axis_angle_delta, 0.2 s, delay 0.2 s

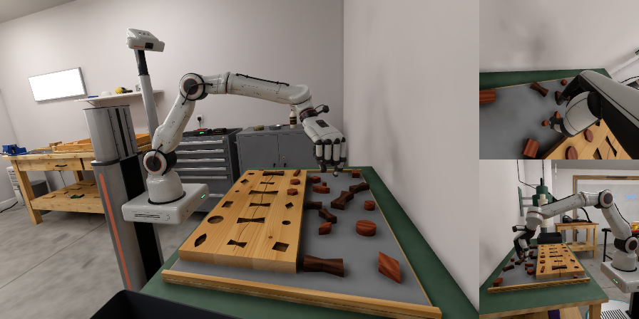R 765 1 90, -1 0 -100, 64 -77 0, 20, tips 21 37 176, 22 96 178, 9 62 105, -14 57 94, -31 56 84. Base. Camera 727 -876 369, -31 92 -25, 95 29 -10

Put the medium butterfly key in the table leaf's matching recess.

position: 8.5 -0.8 -0.9; rotation: -0.63 -0.77 -0.04 2.8; gripper: 2.0; thumb: 0.0 0.0 0.0; index: 0.0 0.0 0.0; middle: 0.0 0.0 0.1; ring: 0.0 0.0 0.0; little: 0.0 0.0 0.0
